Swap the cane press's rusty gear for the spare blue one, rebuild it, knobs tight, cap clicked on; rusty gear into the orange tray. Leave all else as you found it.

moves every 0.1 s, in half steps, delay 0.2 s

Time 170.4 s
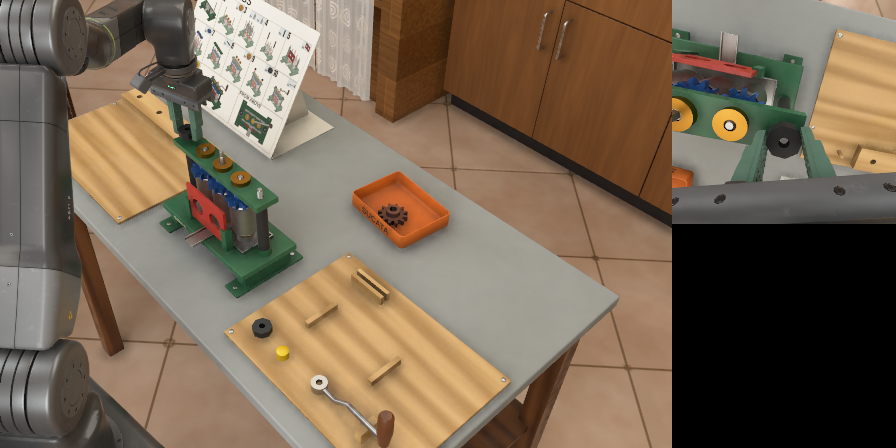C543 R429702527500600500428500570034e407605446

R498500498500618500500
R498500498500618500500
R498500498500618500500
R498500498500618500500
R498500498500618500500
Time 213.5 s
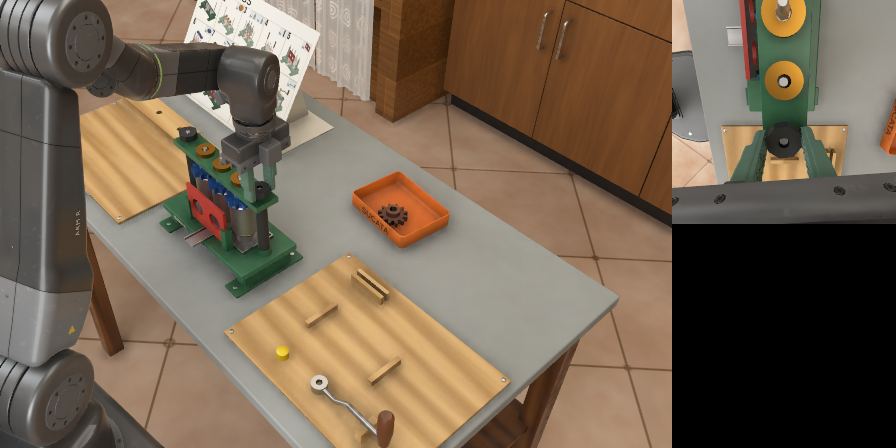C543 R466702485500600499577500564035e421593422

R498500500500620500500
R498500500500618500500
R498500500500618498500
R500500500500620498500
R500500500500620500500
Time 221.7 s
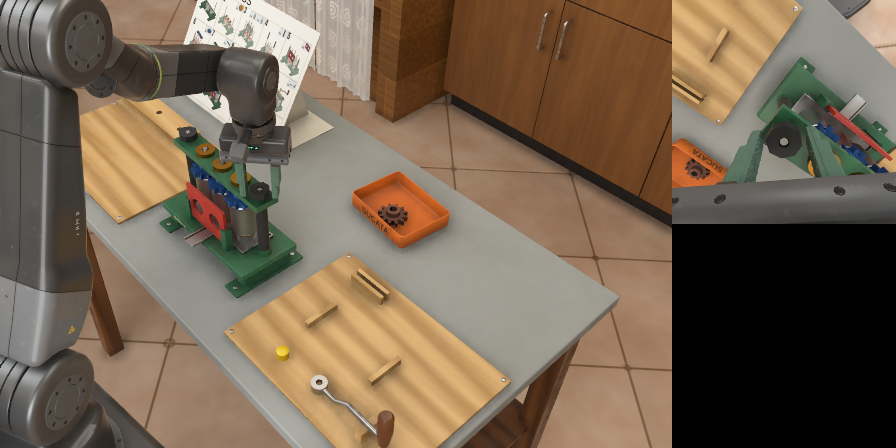C543 R466703485500600500400500491044e421593422

R500498498500384500500
R500498498500382500500
R500500498500382500500
R498500498500384500500
R498498498500384500500
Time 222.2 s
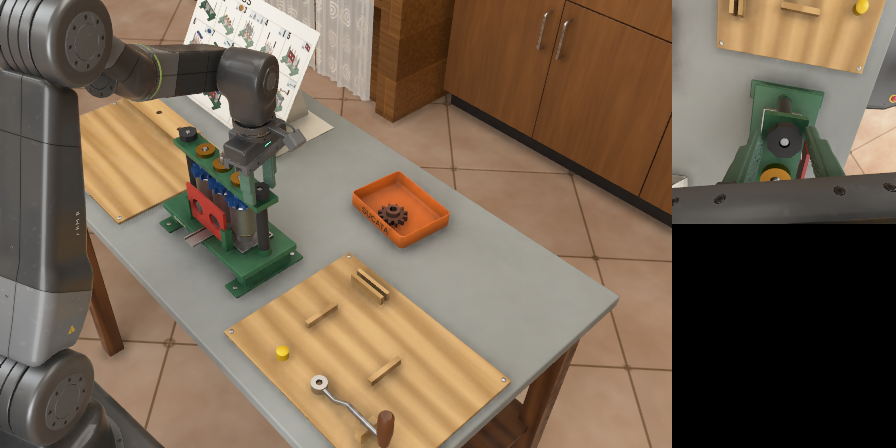C543 R466703485500600500454500411044e421593422

R498498498500384500500
R500498498500384500500
R500498498500382500500
R498498498500382500500
R498500498500384500500
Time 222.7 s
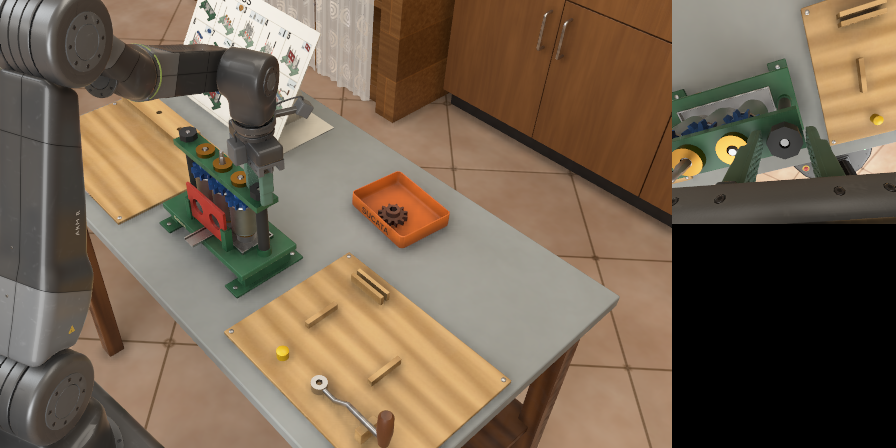C543 R466703485500600500560500420044e421593422

R498500498500384500500
R500498498500384500500
R500498498500384500500
R498498498500384500500
R498498498500382500500
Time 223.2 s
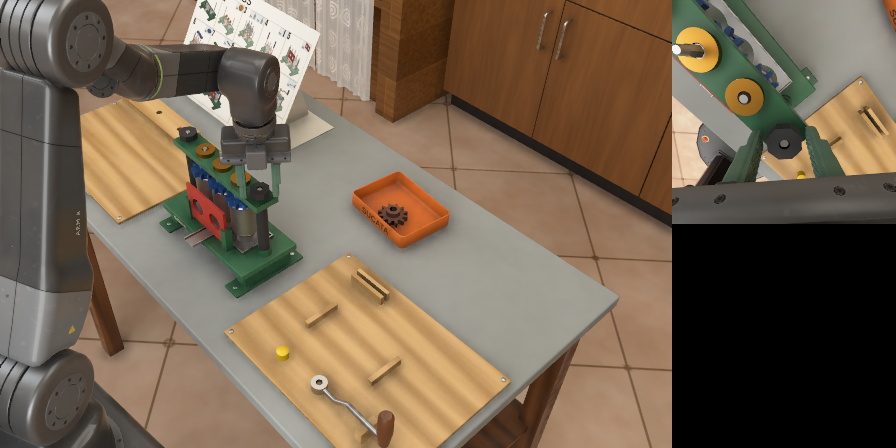C543 R466703485500600500595500530044e421593423

R498498498500382500500
R500500498500384500500
R500498498502384500500
R498498498502384500500
R499498496500392500460
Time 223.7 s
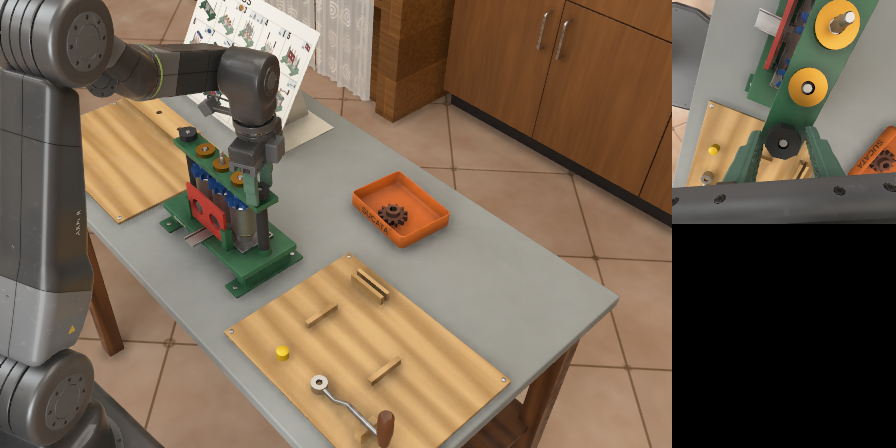C543 R466703485500600499525501597044e421593423

R498498498500432500460
R500498498500476500460
hold
R500500500502500500490
R498500500502502500490
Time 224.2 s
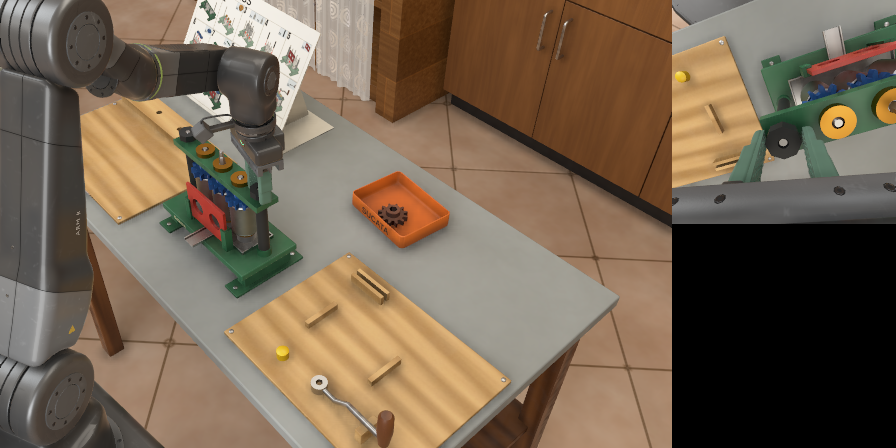C543 R466703485500600499452501588034e421593423

R498500500502502500490
hold
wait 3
R500500500500550500500
R500500500500600500500
R500500500500616498500
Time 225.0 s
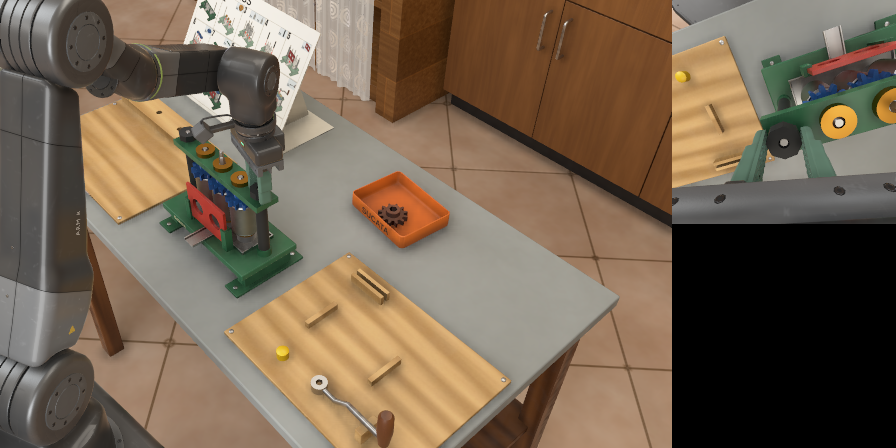C543 R466703485500600499457500590034e421593423

R498500500500618498500
R498500500500618498500
R498500500500618500500
R498500500500618500500
R498500500500618500500
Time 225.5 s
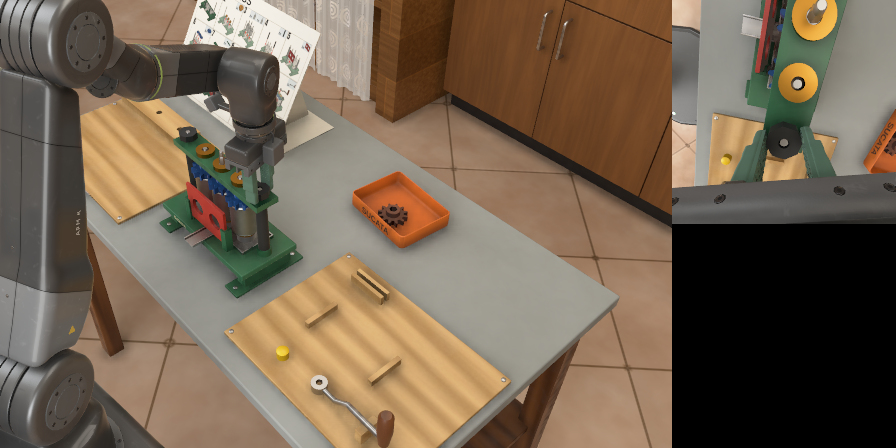C543 R466703485500600500561500579034e421593422

R498500500500618500500
R498500500500618500500
R498500500500618500500
R498500500500618500500
R498500500500618500500
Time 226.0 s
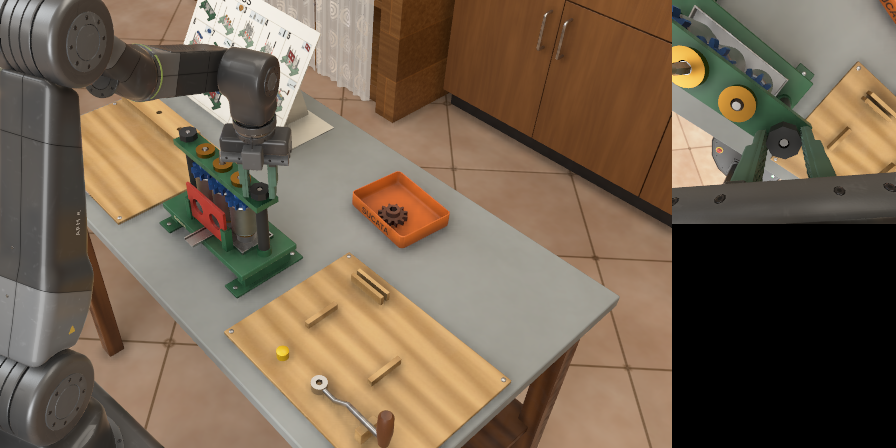C543 R466703485500600500598500480034e421593422

R498500500500618500500
R498500500500618500500
R498500500500618500500
R498500500500618500500
R498500500500620500500
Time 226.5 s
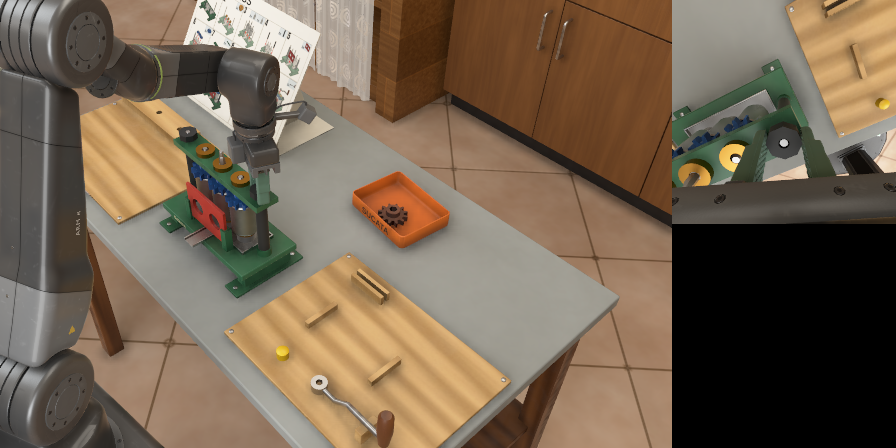C543 R466703485500600500524500403034e421593422

R498500500500620500500
R498500500500618500500
R498500500500618500500
R498500500500618500500
R498500500500618500500
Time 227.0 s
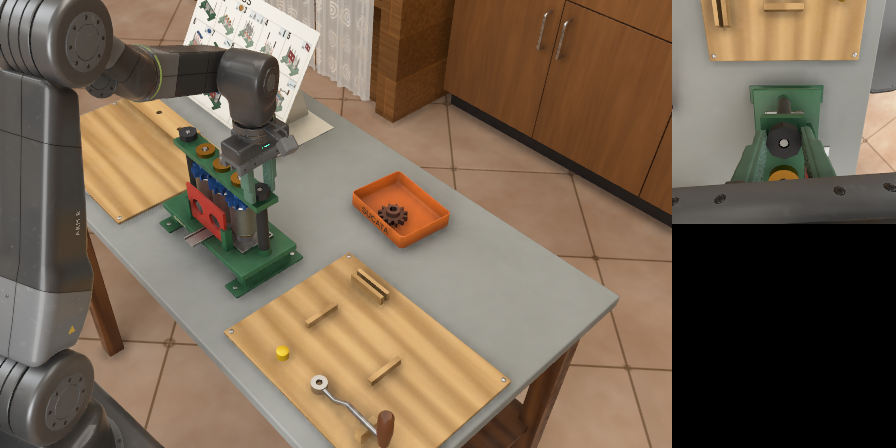C543 R466703485500600500423500436034e421593422

R498500500500610500510
R498500500500568500500
R498500500500524500500
hold
R500498498500492500500
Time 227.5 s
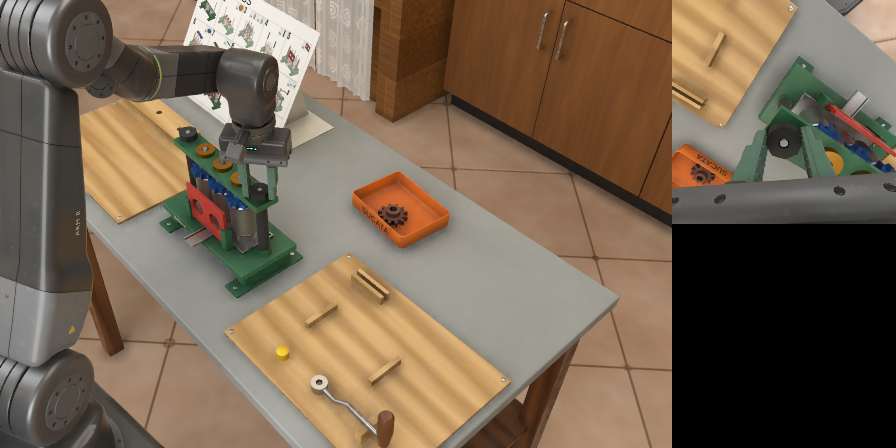C543 R466703485500600500401500517043e421593422

R500498498500450500500
R500498498500406500500
R498498498500388500500
R498498498500384500500
R500498498500384500500
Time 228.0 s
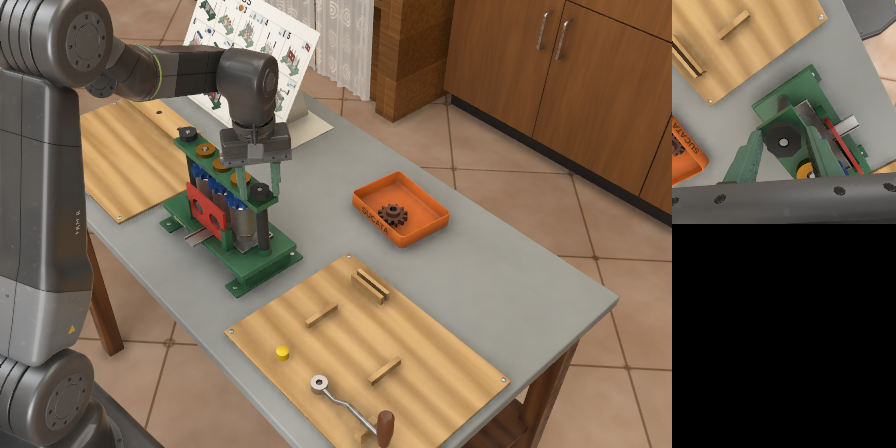C543 R466703485500600500405500469044e421593423

R500498498500384502500
R498498498500382502500
R498500498500382500500
R498500498500384500500
R500498498500384500500
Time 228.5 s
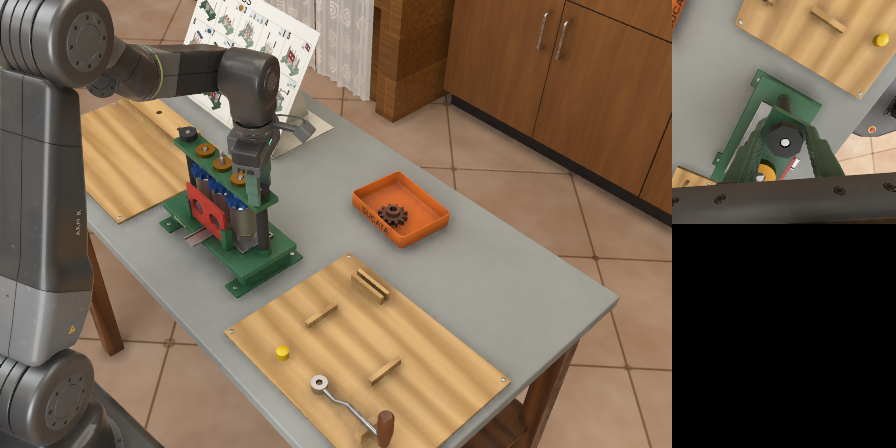C543 R466703485500600500486500401044e421593423

R500498498500384500500
R499498496500384500500
R498498498500384500500
R500498498500382500500
R500500498500382500500
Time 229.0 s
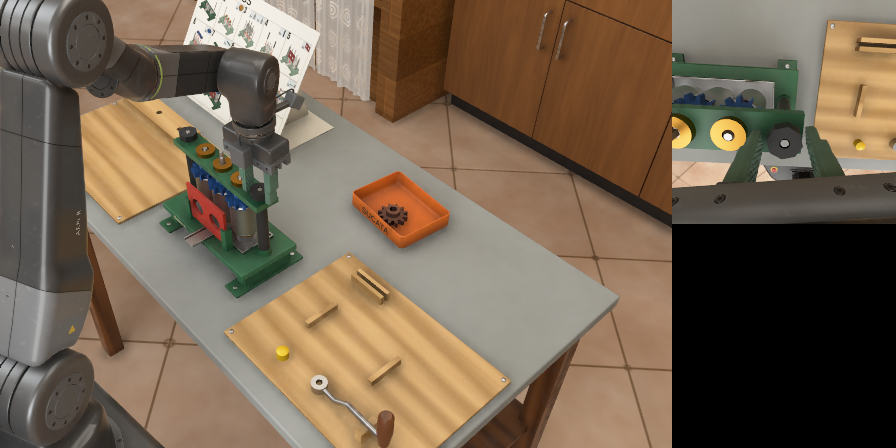C543 R466703485500600500583500444044e421593423

R498500498500384500500
R498498498500384500500
R498498498500384500500
R500498498500384500500
R500498498500384500500
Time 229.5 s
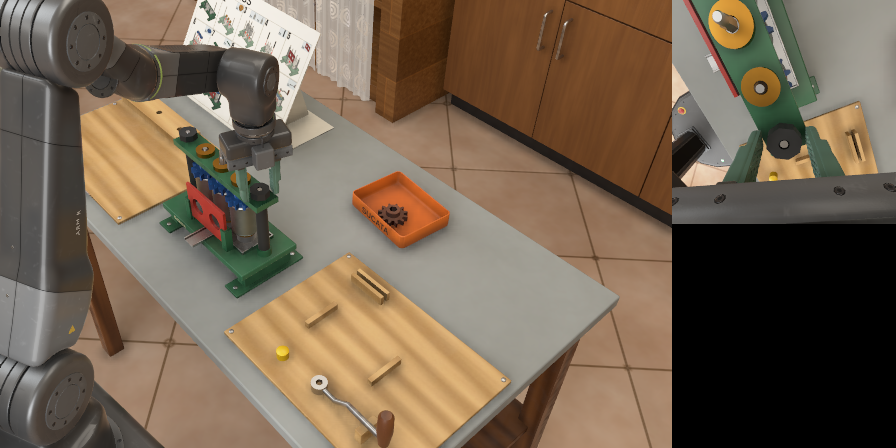C543 R466703485500600500586500551044e421593423

R500498498500384500500
R498500498500382500500
R498500498500382500500
R498498498500384500500
R500498498502384500500
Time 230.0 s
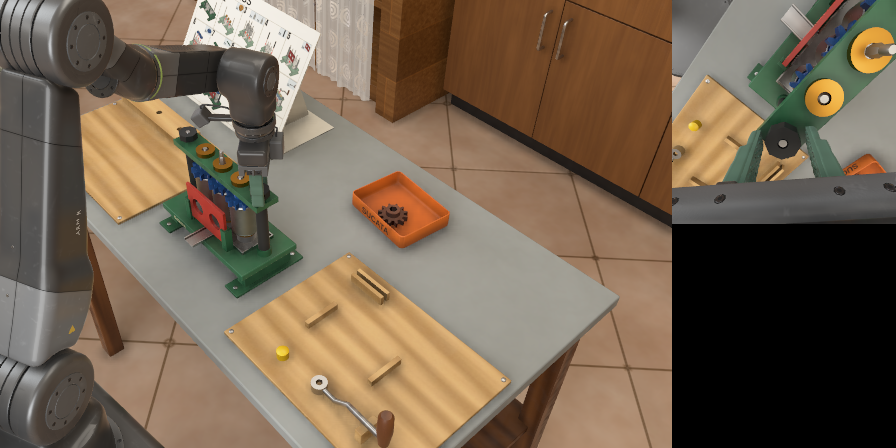C543 R466703485500600499492501600044e421593423

R500498498502392500460
R498498498500434500460
R498498498500476500460
R500498498500496500500
R498498498500500500490
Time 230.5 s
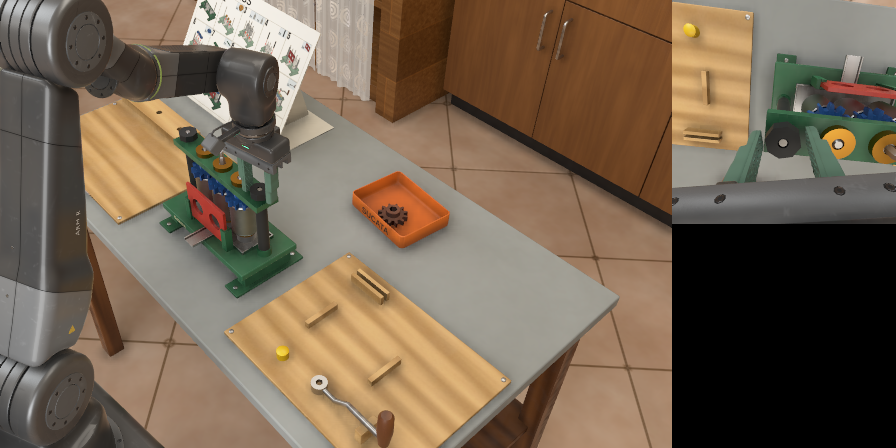C543 R466703485500600500419500559037e421593423

R498498498500500500490
R498498498500500500490
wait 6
R498498498500550500500
R498498498500600500500
R498498500500616500500
R498498500500618500500
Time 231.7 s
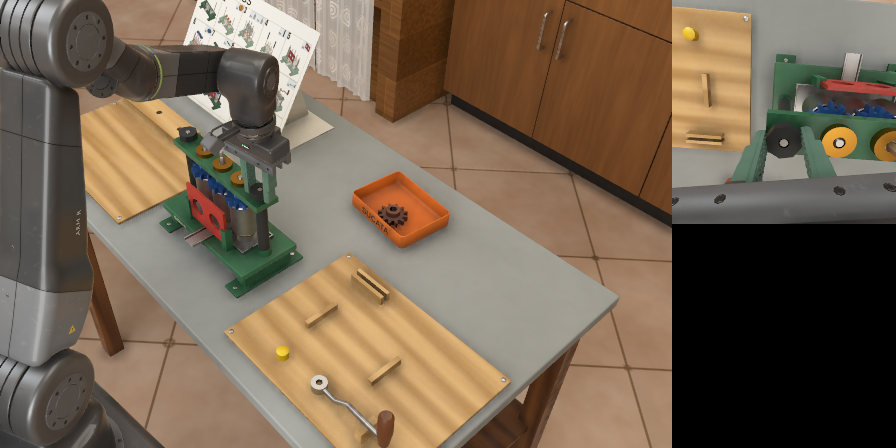C543 R466703485500600500437500578034e421593423

R498498500500618500500
R498498500500616500500
R498498500500616500500
R498498500500616500500
R498498500500616500500
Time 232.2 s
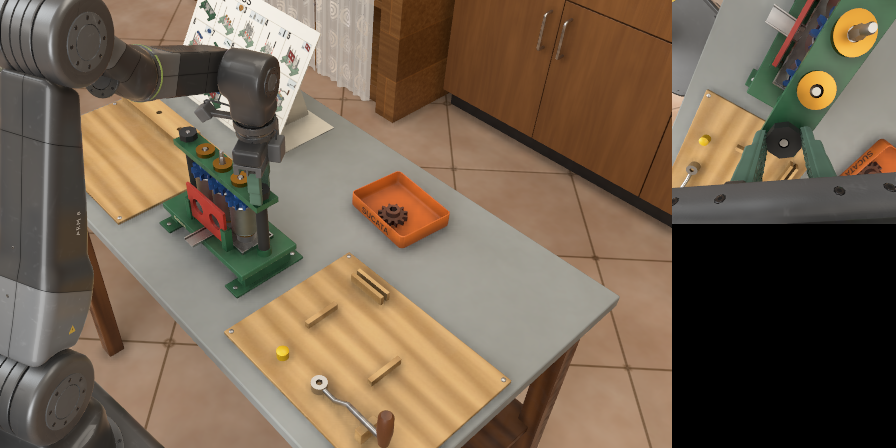C543 R466703485500600500532500595034e421593423

R498498500500618500500
R498498500500618500500
R498498500500616500500
R498498500500616500500
R498498500500618500500
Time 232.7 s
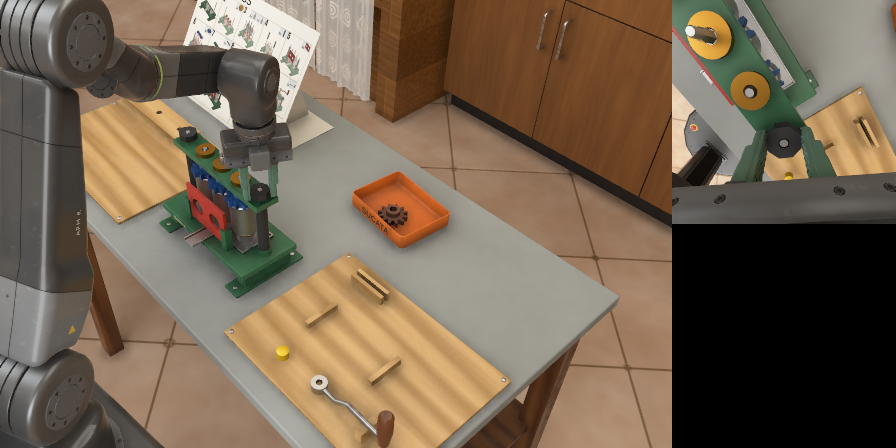C543 R466703485500600500599500512034e421593423

R500498500500618500500
R500498500500616500500
R500498500500616498500
R498498500500618498500
R498498500500620500500
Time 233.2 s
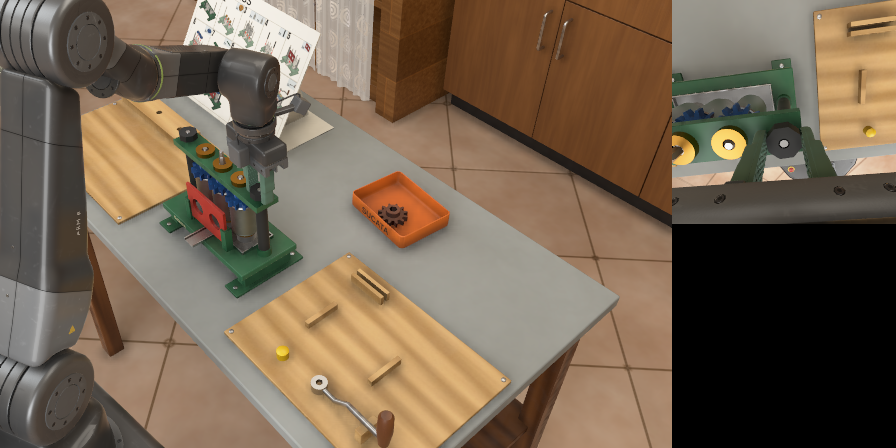C543 R466703485500600500555500416034e421593423

R498498498500460500500
R500498498500408500490
R500498498500444500490
R500500498500490500490
R500500498500498500500
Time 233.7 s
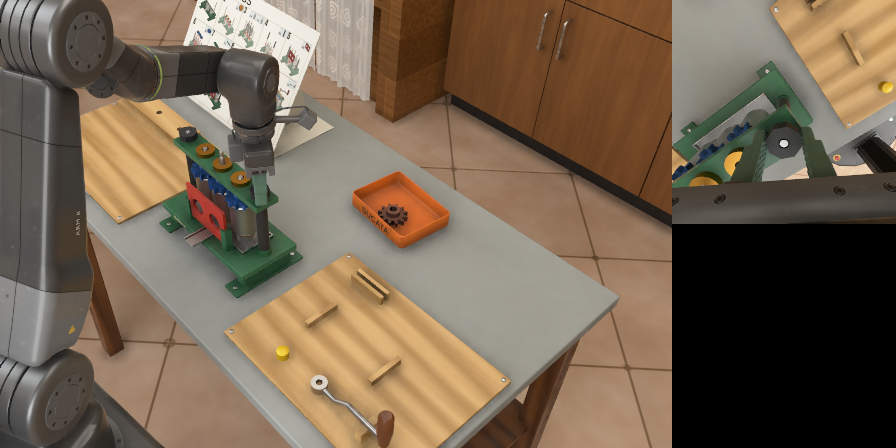C543 R466703485500600500527500404035e421593423

R500500498500506500500
R500500498500520500500
R498500498500532500500
R498500498500536500500
R498498500500536500500
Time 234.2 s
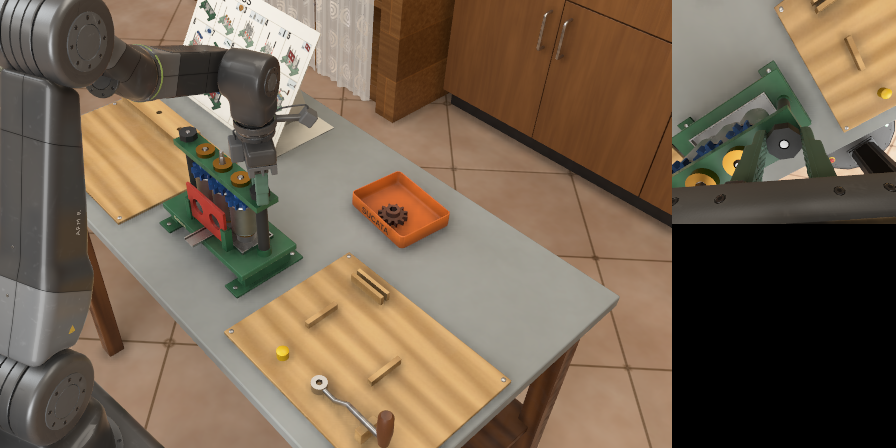C543 R466703485500600500521500402034e421593423

R500498498500488500500
hold
hold
hold
hold
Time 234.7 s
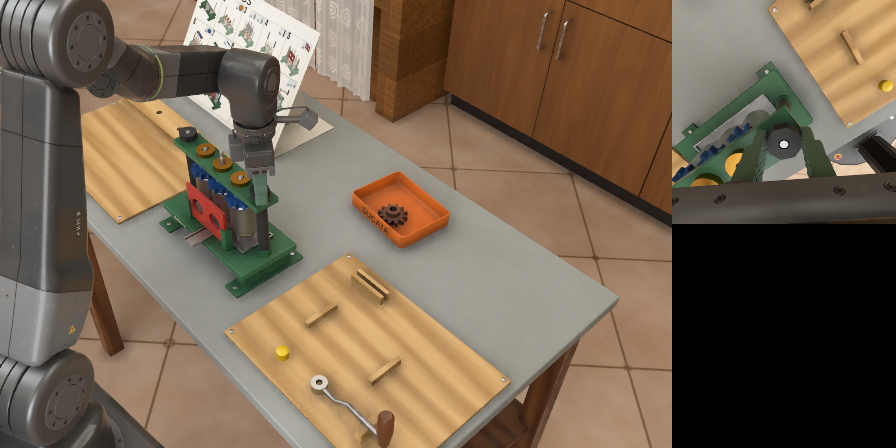C543 R466703485500600500517500402034e421593423

R498498498500498500516
hold
hold
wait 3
R500490498
R500472498
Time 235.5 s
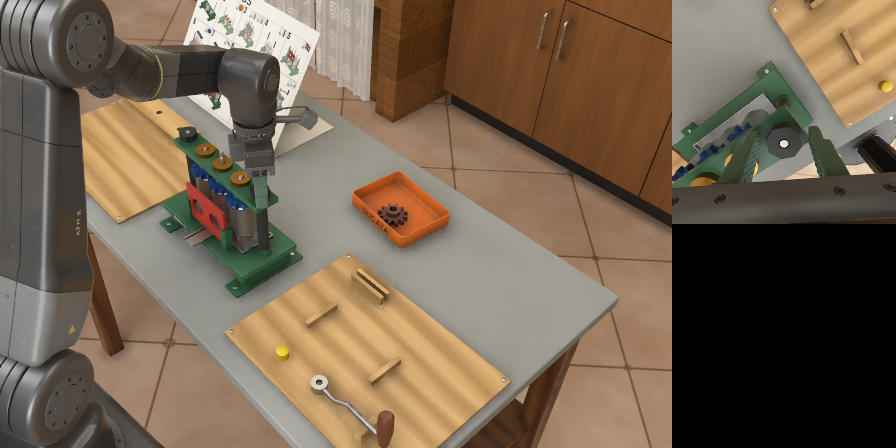C543 R466703485500600500518500402050e421593423

R502456490500502500500
R506450477500506500500
R517466450500514500510
R529496420500528500500
R536524401500538500500
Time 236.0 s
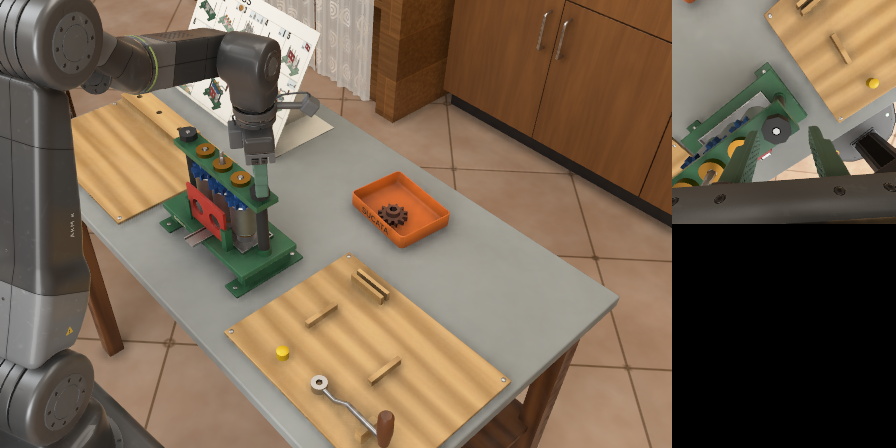C543 R467694482500600500515500401050e420591418

R539542395500544500500
R539554397500546498500
R536560399500544498500
R536564401500544500500
R536568403498546500500
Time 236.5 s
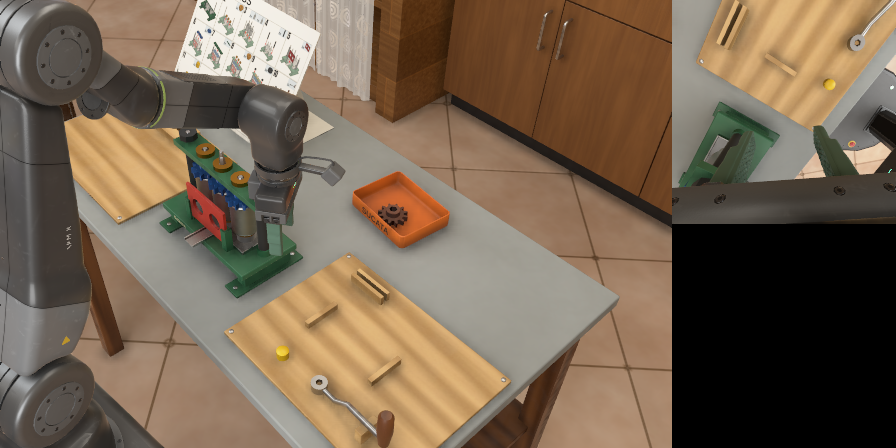C543 R478704455500600500476500403060e422588408

R535570405498546500500
R533572406500546500500
R532572412500542498500
R528570422498534498500
R520558443498524500500
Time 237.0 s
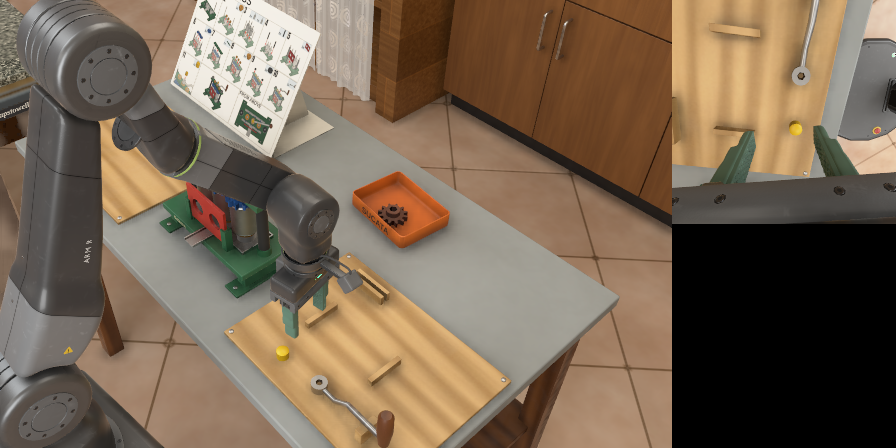C543 R488724428499600501437500423060e435591407

R512540466498512500500
R505522485
R499508496500500498500
hold
hold
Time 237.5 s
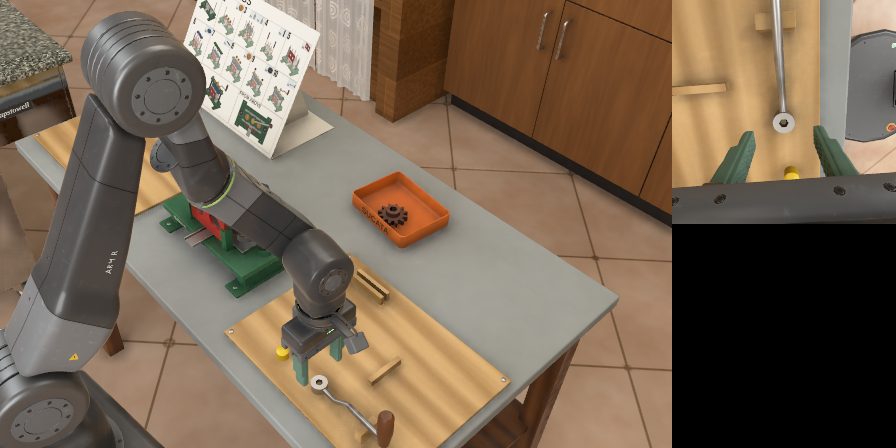C543 R492736417500600500426500433060e448596408

hold
R500520500500506500486
R500542500500512500500
R500548500500510500500
R498542500
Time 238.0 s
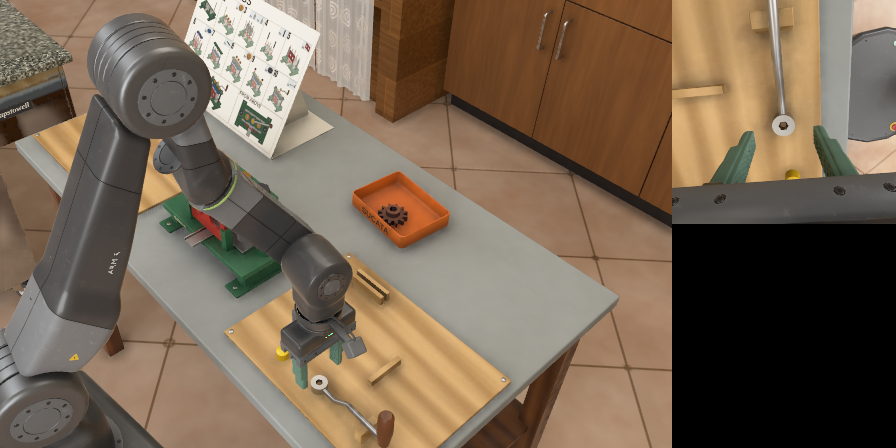C543 R492739417500600500424500435060e449598409

R498528500500502500500
R498516500
hold
hold
R498498498500500500460
